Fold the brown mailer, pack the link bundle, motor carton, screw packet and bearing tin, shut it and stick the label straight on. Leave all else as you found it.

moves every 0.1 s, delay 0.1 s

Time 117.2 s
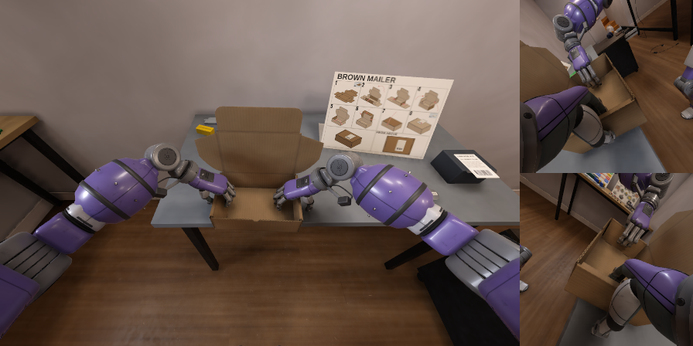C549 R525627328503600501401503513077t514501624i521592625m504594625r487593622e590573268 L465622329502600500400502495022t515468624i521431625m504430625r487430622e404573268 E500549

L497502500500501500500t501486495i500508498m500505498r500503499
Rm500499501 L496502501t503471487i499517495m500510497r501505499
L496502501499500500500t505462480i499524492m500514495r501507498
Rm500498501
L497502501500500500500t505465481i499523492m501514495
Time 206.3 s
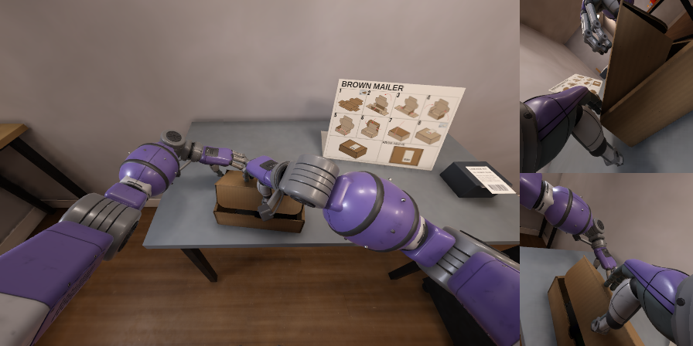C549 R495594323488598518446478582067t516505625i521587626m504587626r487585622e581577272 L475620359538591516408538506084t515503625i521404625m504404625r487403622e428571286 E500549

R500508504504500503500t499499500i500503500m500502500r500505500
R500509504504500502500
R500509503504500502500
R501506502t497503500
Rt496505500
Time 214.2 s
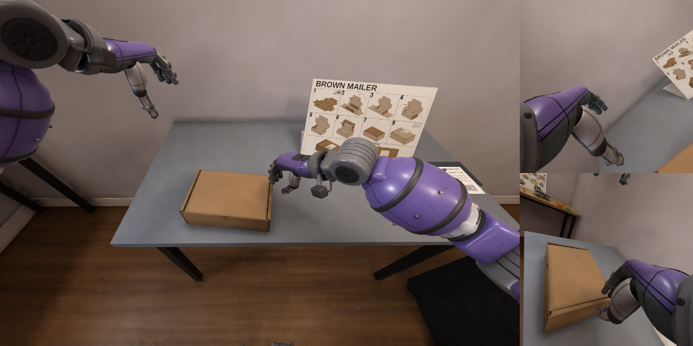C549 R512599330480598505435483574025t515527624i521567625m504567625r487568622e598568266 L445543349507595530479531407084t515503625i521404626m504404625r487403622e392551273 E500549

B499463501
B499461501
B499461501
B499461501
B499460501
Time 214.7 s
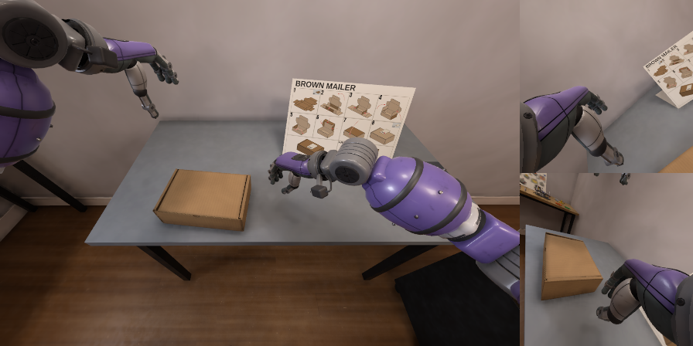C549 R512599330480598505435482574025t515527624i521567625m504567625r487568622e597568266 L445543349507595530479531407084t515503625i521404626m504404625r487403622e392551273 E500549

B499459501
B499459501
B499459501
B499459501
B499460501
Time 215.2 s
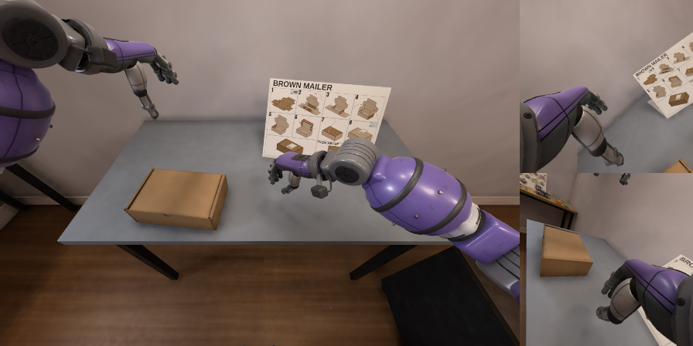C549 R512599330480598505435482574025t515527624i521567625m504567625r487568622e597568266 L445543349507595530479531407084t515503625i521404626m504404625r487403622e392551273 E500549

B499462501
B499462501
B499462501
B499464501
B499466501
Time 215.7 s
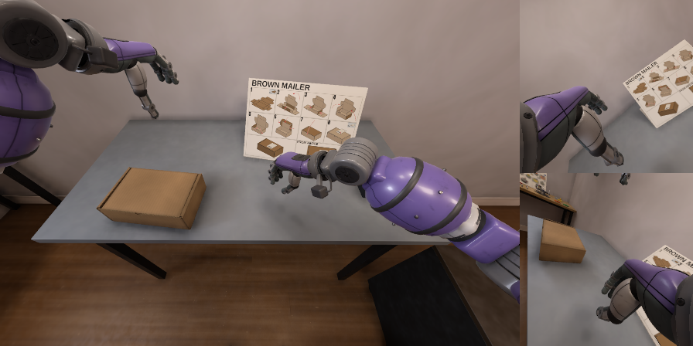C549 R512599330480598505435483574025t515527624i521567625m504567625r487568622e598568266 L445543349507595530479531407084t515503625i521404626m504404625r487403622e392551273 E500549

B499468501
B499470501
B499471501
B499473501
B499476501
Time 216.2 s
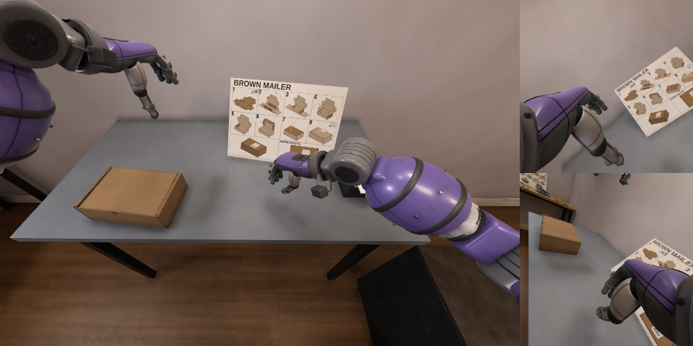C549 R512599330479598505435482574025t515527624i521567625m504567625r487568622e597568266 L445543349507595530479531407084t515503625i521404626m504404625r487403622e392551273 E500549

B500479501
B500481500
B500483500
B499486500
B499489501
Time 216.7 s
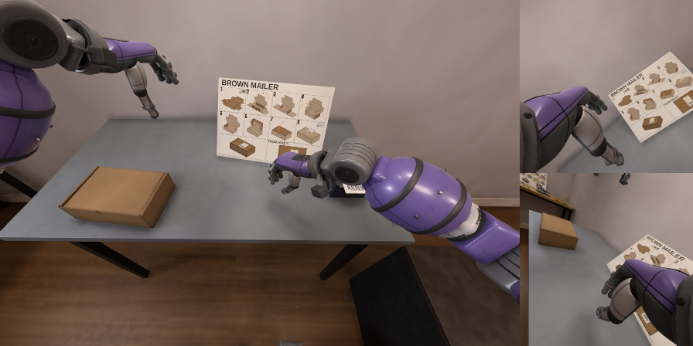C549 R512599329479598505435482574025t515527624i521567625m504567625r487568622e597568266 L445543349507595530479531407084t515503625i521404626m504404625r487403622e392551273 E500549

B500492501
B500495500
hold
hold
hold
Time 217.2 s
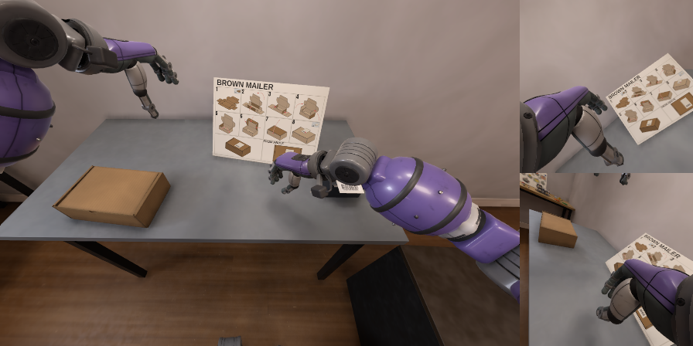C549 R512599329479598505435482574025t515527624i521567625m504567625r487568622e597568266 L445543349507595530479531407084t515503625i521404626m504404625r487403622e392551273 E500549

hold
hold
R518501511500497505500
R536501522501495509500
R552499528503497513500
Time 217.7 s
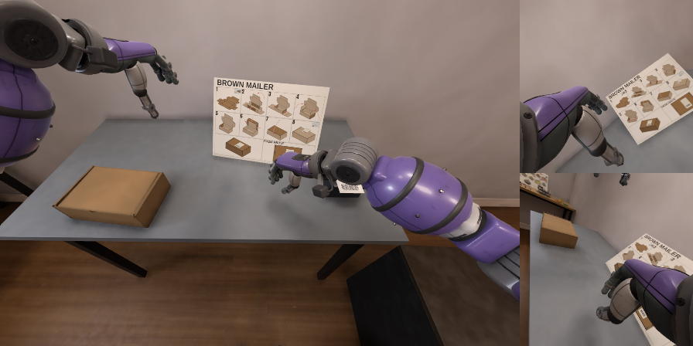C549 R514599331477597505434481573025t515527624i521567625m504567625r487568622e599566265 L445543349507595530479531407084t515503625i521404626m504404625r487403622e392551273 E500549

R557497525504500515500
R560496515508503515500
R557495503512506515500
R554495492515508513500
R549495485517509511500
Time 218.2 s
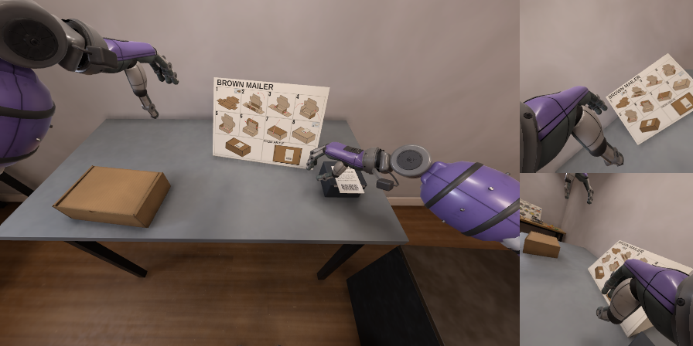C549 R542597341454587516443457570025t515527624i521567625m504567625r487568622e610561251 L445543349507595530479531407084t515503625i521404626m504404625r487403622e392551273 E500549

R546496480519508510500
R545497477520507508500
R547498474521507507500e475537448
R548502471522506507500e467538457
R543506473522505506500e462537472
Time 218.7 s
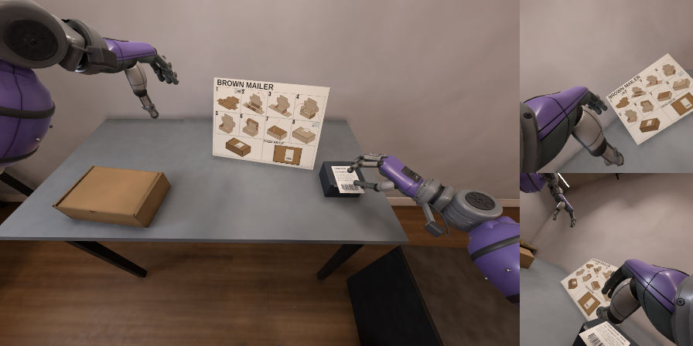C549 R567593332446567551462426556025t515527624i521567625m504567625r487568622e607572223 L445543349507595530479531407084t515503625i521404626m504404625r487403622e392551273 E500549

R529511481517503504500e467530488
R514514490510501503500e475522500
R504510496e486512503
hold
hold
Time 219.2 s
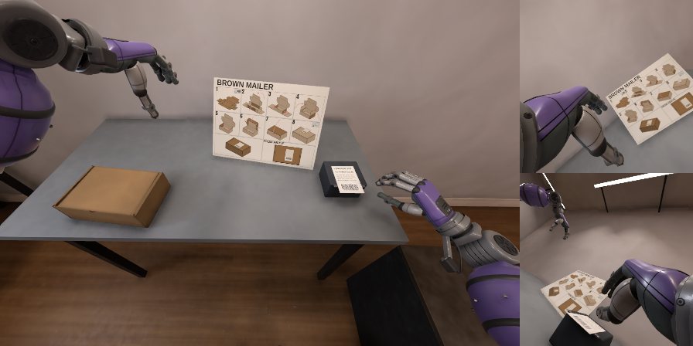C549 R581597324445547569470412537025t515527624i521567625m504567625r487568622e593586216 L445543349507595530479531407084t515503625i521404626m504404625r487403622e392551273 E500549

hold
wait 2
R500515500
R500529500
R499532501
R498527502
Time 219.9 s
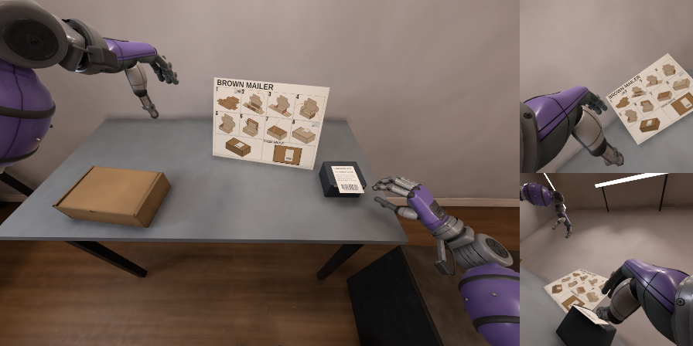C549 R581603324445548568470412537025t515527624i521567625m504567625r487568622e591588218 L445543349507595530479531407084t515503625i521404626m504404625r487403622e392551273 E500549

R497519503
R495512505
R492506510
R489502514e498501510
R487501516e498501510
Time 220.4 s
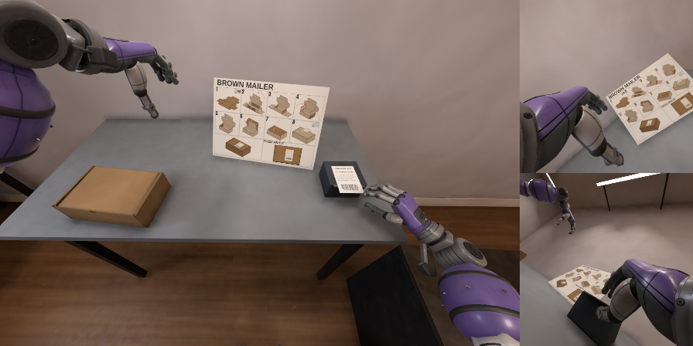C549 R579612327445548568470412537025t515527624i521567625m504567625r487568622e587591224 L445543349507595530479531407084t515503625i521404626m504404625r487403622e392551273 E500549

R488500515
R488500514
R491499511
R495500506
hold
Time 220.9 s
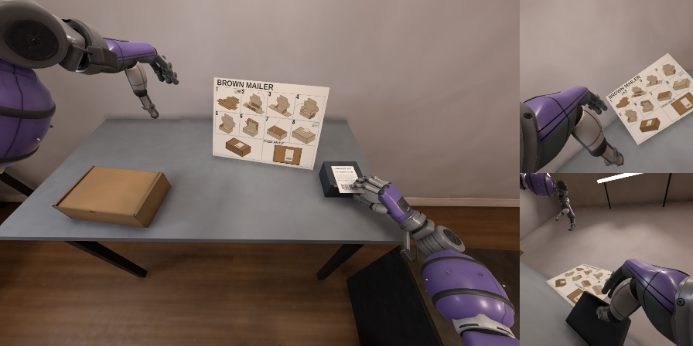C549 R573613334445548568470412537025t515527624i521567625m504567625r487568622e585592229 L445543349507595530479531407084t515503625i521404626m504404625r487403622e392551273 E500549

hold
hold
Rt500504500i500495500m500496500r500495500
hold
Rt500504500i500494500m500496500r500494500
Rt500503501i500494500m500496501r500494500
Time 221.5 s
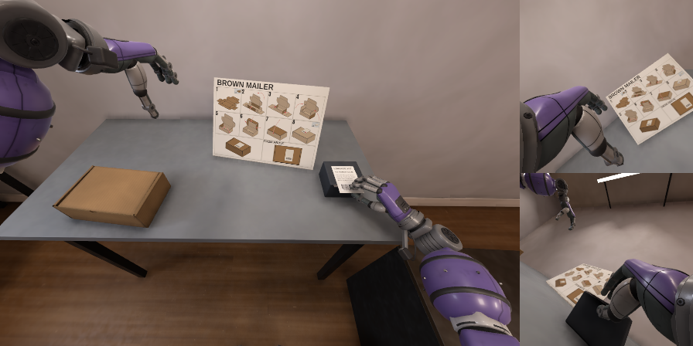C549 R572613335445548568470412537018t515530624i521563626m504564625r487563622e585592229 L445543349507595530479531407084t515503625i521404626m504404625r487403622e392551273 E500549

Rt500503501i500494500m500496501r500494500
Rt500504500i500494500m500495500r500494500
Rt500506500i500494500m500494500r500494500
Rt500506500i500494500m500494500r500494500
Rt500506500i500498500m500494500
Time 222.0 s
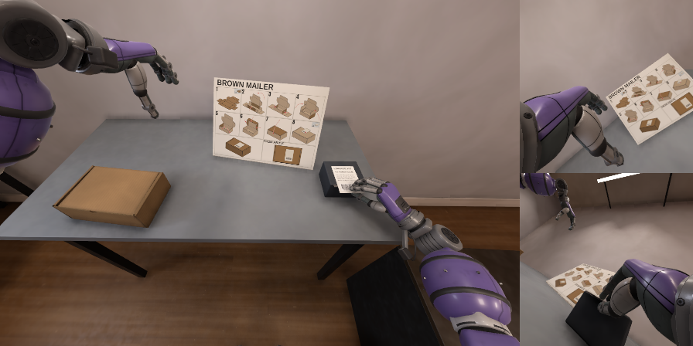C549 R572613335445548568470412537004t515536625i521554626m504556626r487554622e585592229 L445543349507595530479531407084t515503625i521404626m504404625r487403622e392551273 E500549

Rt500504499i500497499m500497499
Rt500508497i500494497r500498499
Rt501513495i500493497m500498498r501497499
Rt501517494i499491497m500497498r501497498
hold
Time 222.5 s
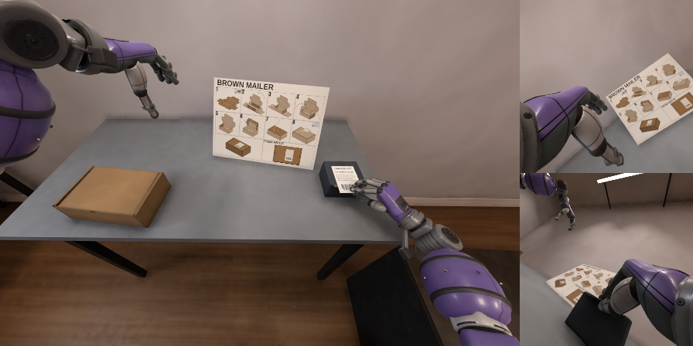C549 R573612335445547569470412537000t515538625i521551626m504553625r488551622e585592229 L445543349507595530479531407084t515503625i521404626m504404625r487403622e392551273 E500549

R500500499
R500496497t501514495i499490496r500498499
R500491495
R500486492
R500483491
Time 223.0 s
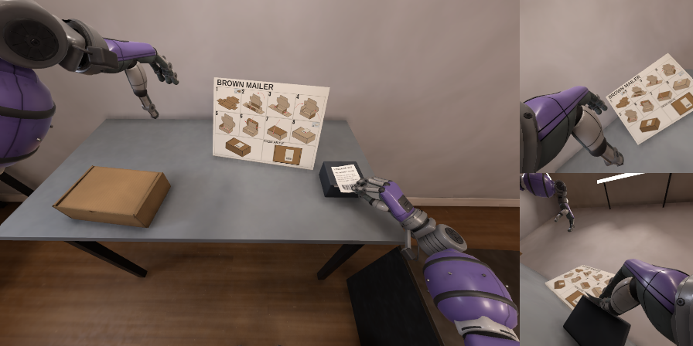C549 R572609333445548569470412537000t515542623i520551626m504552625r488549621e586592227 L445543349507595530479531407084t515503625i521404626m504404625r487403622e392551273 E500549

R500478492t502510496m500497499
R500474494e510493487
R500472495t502505498i500493497m500498499r500501500e512491488
R500477496e509493492
R500488498t502506498e504497496
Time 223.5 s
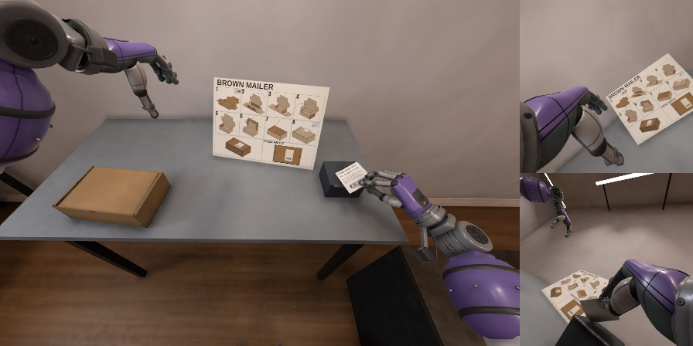C549 R572597330445548568470412537000t515541623i521551625m504553625r488550621e590588220 L445543349507595530479531407084t515503625i521404626m504404625r487403622e392551273 E500549

Re501500499
hold
hold
R499494501
R496488501
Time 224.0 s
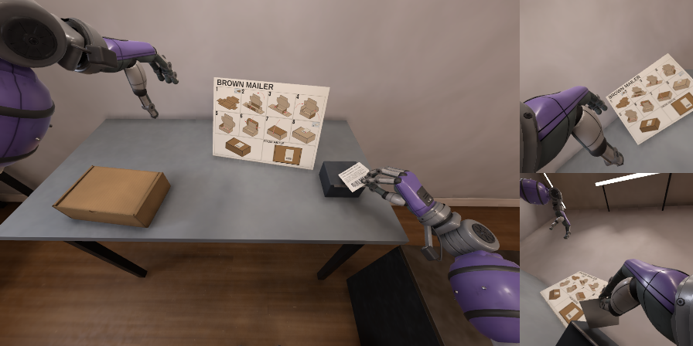C549 R572595329445548568470412537000t515541623i521551625m504552625r488550621e591587219 L445543349507595530479531407084t515503625i521404626m504404625r487403622e392551273 E500549

R486487505501499501500
R475490509502497501500
R469494511502497502500
R468496512502497502500e492505513
R468495512502496502500e493504515
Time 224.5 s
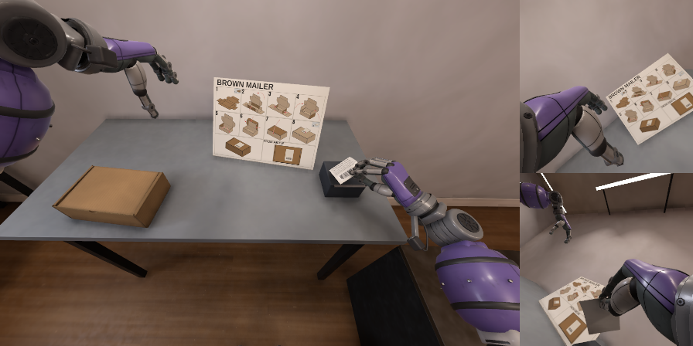C549 R562590333442545567471411534000t515541623i521551625m504552625r488550621e590589222 L445543349507595530479531407084t515503625i521404626m504404625r487403622e392551273 E500549

R470493511502495502500e494504516
R481497506501496501500
hold
R500499500
hold
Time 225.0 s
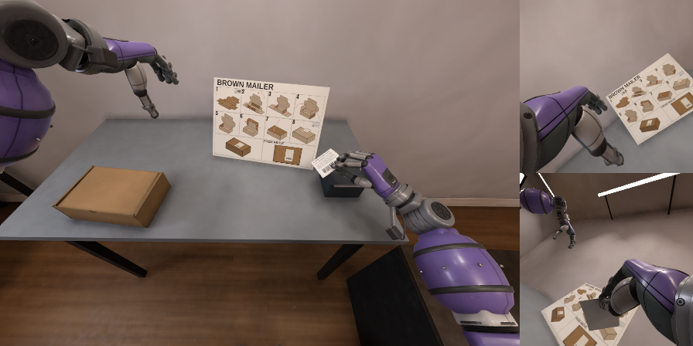C549 R551588337437542565470409530000t515541623i521551625m504552625r488550621e588590228 L445543349507595530479531407084t515503625i521404626m504404625r487403622e392551273 E500549

R500500500t503507498i499493497
B500501500
B500503499
B499505499
B499507499
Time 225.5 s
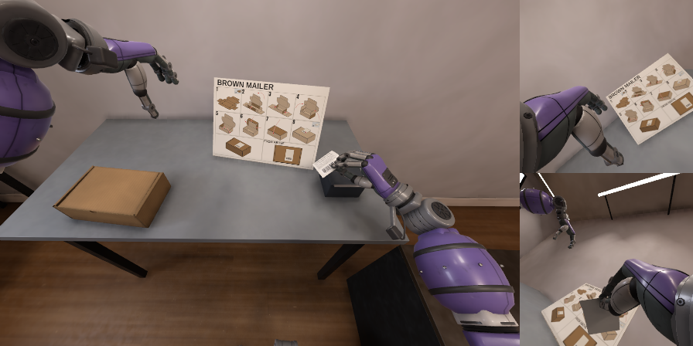C549 R551588337437542565470409530000t515541623i521551625m504552625r488550621e588590228 L445543349507595530479531407084t515503625i521404626m504404625r487403622e392551273 E500549

B498509498
B498511497
B498513497
B498515497
B498517497
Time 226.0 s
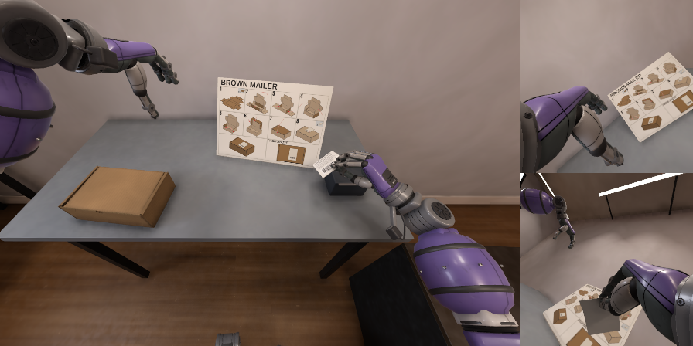C549 R551588337437542565470409530000t515541623i521551625m504552625r488550621e588590228 L445543349507595530479531407084t515503625i521404626m504404625r487403622e393551273 E500549

B497519496
B497520496
B497522495
B497524495
B496526494
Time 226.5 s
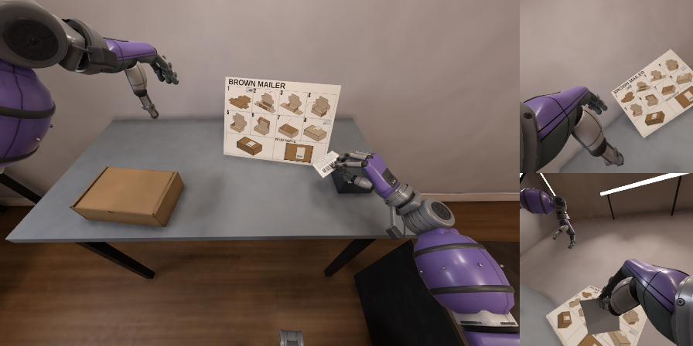C549 R551588337437542565470409530000t515541623i521551625m504552625r488550621e589590228 L445543349507595530479531407084t515503625i521404626m504404625r487403622e393551273 E500549

B496527494
B496529494
B495530494
B495532493
B495533493
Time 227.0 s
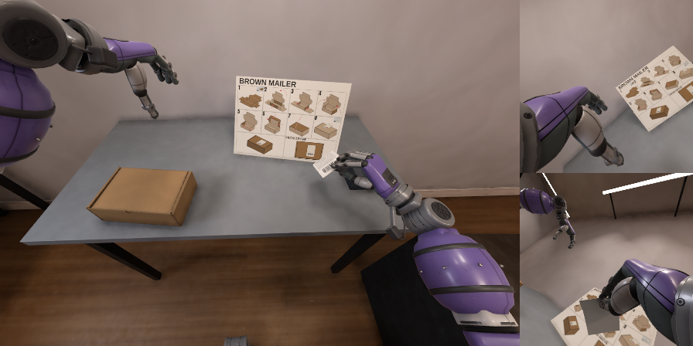C549 R551588337437542565470409530000t515541623i521551625m504552625r488550621e589590228 L445543349507595530479531407084t515503625i521404626m504404625r487403622e394551273 E500549

B495534493
Rt503506498i499491497 B495535493
B495536492
B495537492
B495538492
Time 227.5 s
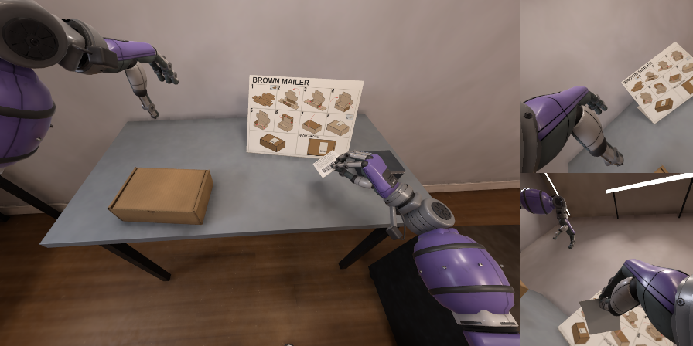C549 R551588337437542565470409530000t515541624i521550626m504552625r488550621e589590228 L445543349507595530479531407084t515503625i521404626m504404625r487403622e394551273 E500549

B494539492
Rt503507498 B494540491
B494540491
Rt503508497 B494542491
Ri499492496 B494542491
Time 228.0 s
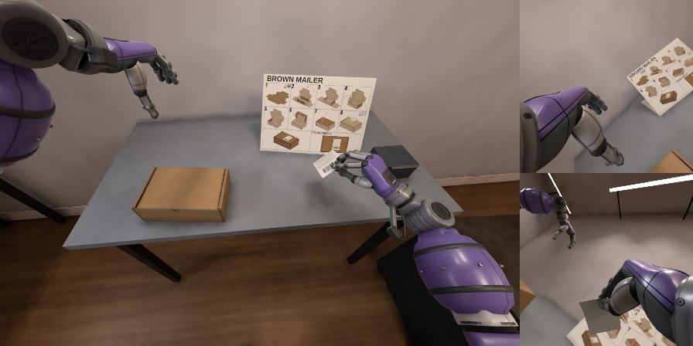C549 R551588337437542565470409530000t515541624i521550626m504552625r488550621e590590228 L445543349507595530479531407084t515503625i521404626m504404625r487403622e394551273 E500549

Rt503509497 B494541491
Ri499491496 B494541492
B494541492
Rm501498499 B494541491
B494542491
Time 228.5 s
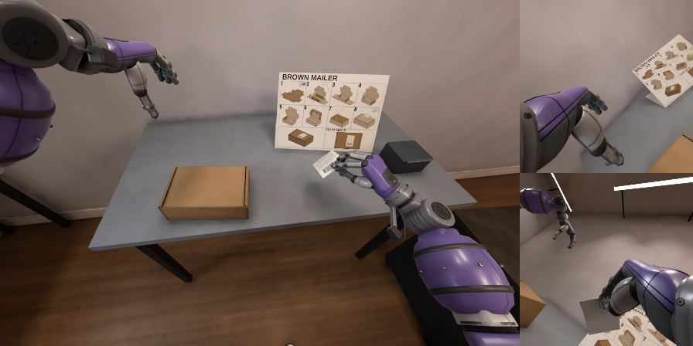C549 R551588337437542565470409530000t515541623i521550625m504552625r488550621e590590228 L445543349507595530479531407084t515503625i521404626m504404625r487403622e394551273 E500549

Ri499490496 B494542491
Rt503509497 B494542491
B494541491
B495541491
B495540491
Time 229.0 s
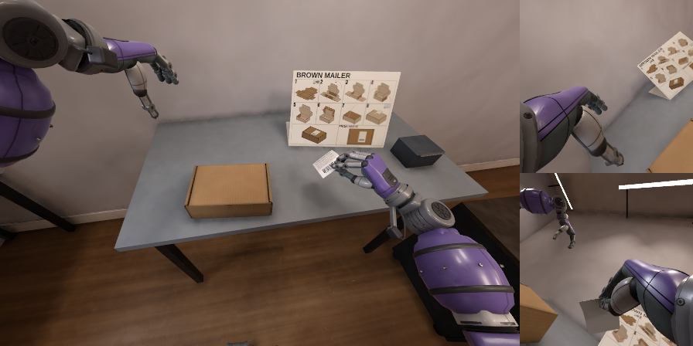C549 R551588337437542565470409530000t515541623i521550625m505552625r488550621e590590228 L445543349507595530479531407084t515503625i521404626m504404625r487403622e394551273 E500549

B494539492
B494538492
B495537492
B495536493
B495535493
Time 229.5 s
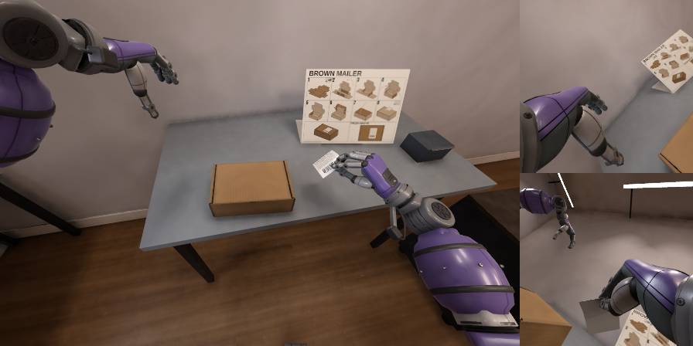C549 R551588337437542565470409530000t515541623i521550625m505552625r488550621e590590228 L445543349507595530479531407084t515503625i521404626m504404625r487403622e394551273 E500549

B495534493
B495532493
B495532493
B496530493
B496529494
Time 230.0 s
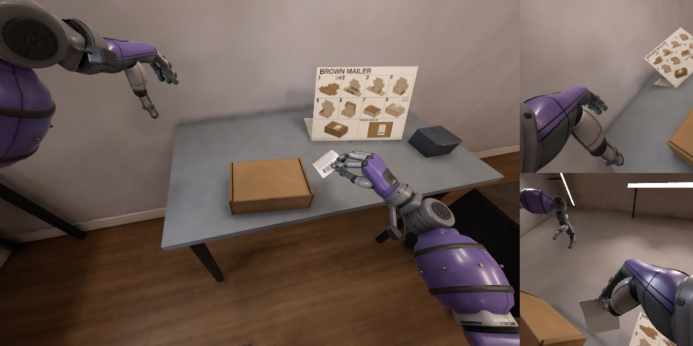C549 R551588337437542565470409530000t515541623i521550625m505552625r488550621e589590228 L445543349507595530479531407084t515503625i521404626m504404625r487403622e394551273 E500549

B496527494
B496525495
B496524495
B497522495
B497521495
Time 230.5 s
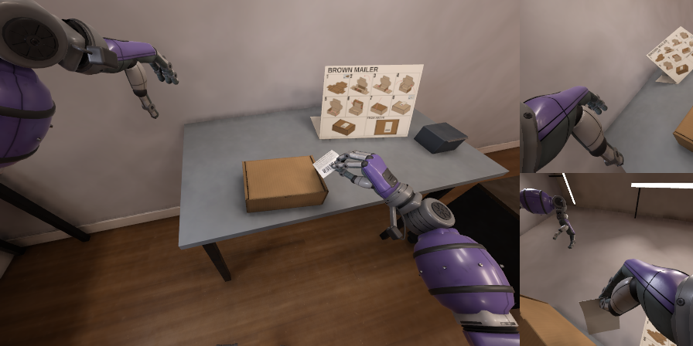C549 R551588337437542565470409530000t515541623i521550625m505552625r488550621e589590228 L445543349507595530479531407084t515503625i521404626m504404625r487403622e393551273 E500549

Rt504509497 B497519496
B498517497
B498514497
B498512497
B498511498
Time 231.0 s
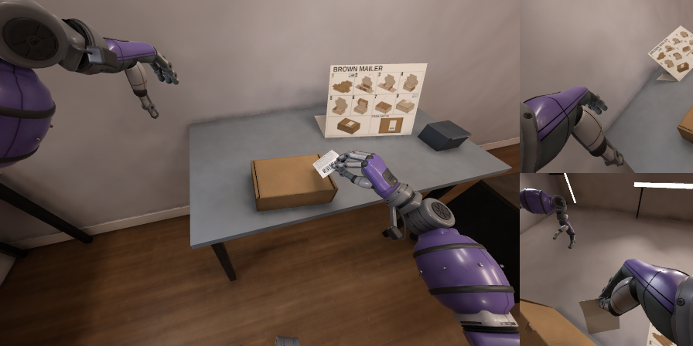C549 R551588337437543565470409530000t515541623i521550625m505552625r488550621e589590228 L445543349507595530479531407084t515503625i521404626m504404625r487403622e393551273 E500549

B499509498
B499507499
B499505499
hold
hold
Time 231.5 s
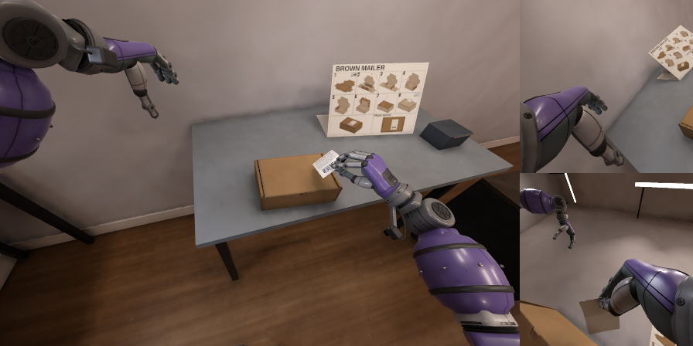C549 R551588337437543565470409530000t515541623i521550625m505552625r488550621e588590228 L445543349507595530479531407084t515503625i521404626m504404625r487403622e392551273 E500549

hold
hold
Ri499489495
hold
hold
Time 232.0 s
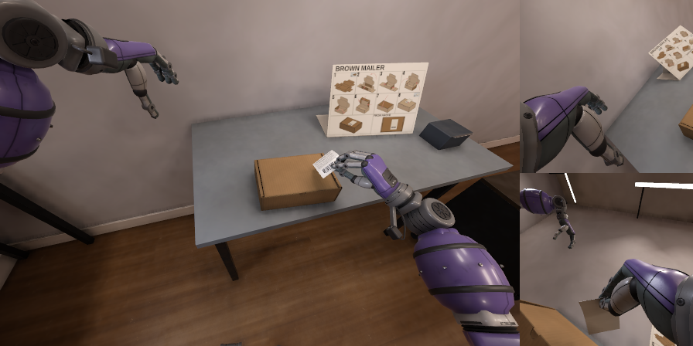C549 R551588337437542565470409530000t515541623i521550625m505552625r488550621e588590228 L445543349507595530479531407084t515503625i521404626m504404625r487403622e392551273 E500549

R491499503500499501500 L514513501497504501500t500502500i500498500m500498500r500498500
R482497507501498501500 L528527502494509503500t500508499i500494500m500492500r500492500
R474495511501497501500 L538538503491512504500t500509498i500493499m500490500
R471494513502496501500 L541540503490513504500i500494499m500493500r500493500
R470497512 L544543503487516505500
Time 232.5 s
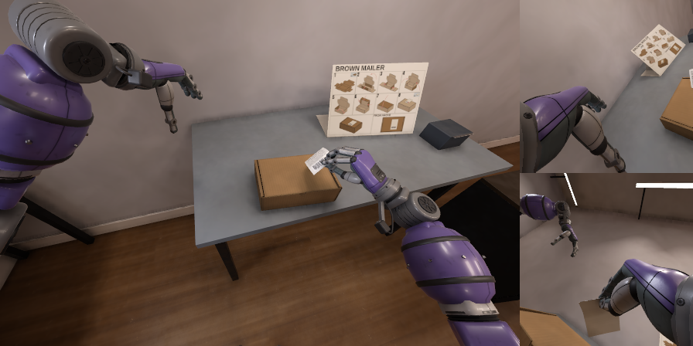C549 R543586340434541563471409528000t516541623i521550625m505552625r488550621e585592231 L457555349506598520466521408096t515511623i521397625m504395625r487396622e397554276 E500549

R474501509501498501500 L544543503485519506500
R483506506500498501500e492503509 L545543503484520506500
R491510503e494502505 L545542503485519506500
R497509501e496502501 L545542503487517505500
Re498501500 L543541502489514504500
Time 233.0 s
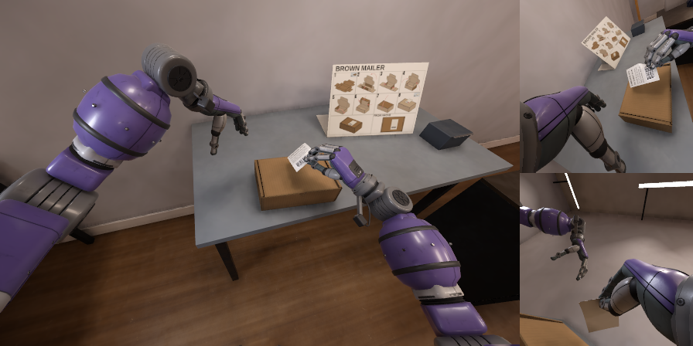C549 R533588344431539561471408526000t516541623i521550625m505552625r488550621e580594237 L480578350497600492436492424096t515512623i521394624m504394625r487393622e415558288 E500549

L538538501491511503500
L533531501493509503500
L519518501497505502500
L506506501
hold
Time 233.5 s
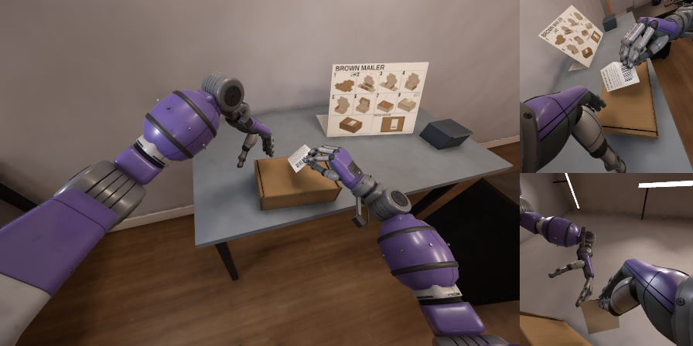C549 R533589344432539561471408526000t516541623i521550625m505552625r488550621e579594237 L495593350489597480425479437096t515512623i521394624m504394625r487393622e432560294 E500549

hold
L500500500500500500500
hold
hold
hold
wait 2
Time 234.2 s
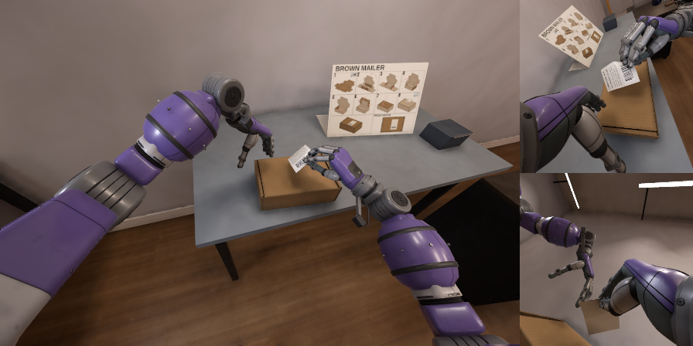C549 R533589344432539561471408526000t516541623i521550625m505552625r488550621e580594237 L495593350490597480425479437096t515512623i521394624m504394625r487393622e432560294 E500549

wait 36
Rt505510497m500497499
R500505500501502500500t504508498i499491496m500498499
R500514499501506501500t503506498i499492497
R500521498501508501500t503505498i499493497m500499499r500501501
R501523498501507501500t502504499i499494498
R502520498501504501500t502504499 L506501500
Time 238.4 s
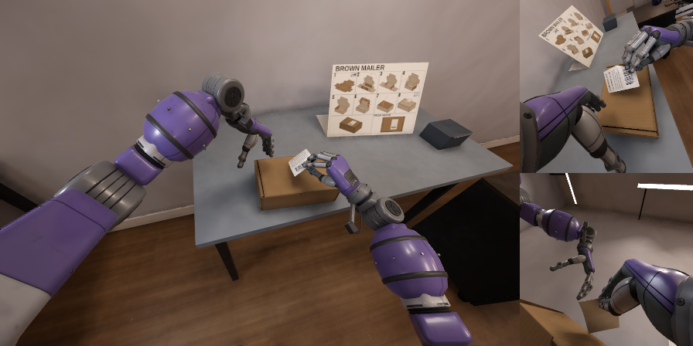C549 R533594344436538567474407527000t516541624i521550625m505552624r488550621e574597234 L495593350490597480425479437096t515512623i521394624m504394625r487393622e432560294 E500549

R503518498501502501500 L520505501
R503516498t502504499i499495498m499500500r500499500 L531508501
R503513498501500501500e497501501 L534509501
R502511498t502503499 L533510502
R501509499501500501500 L532510502
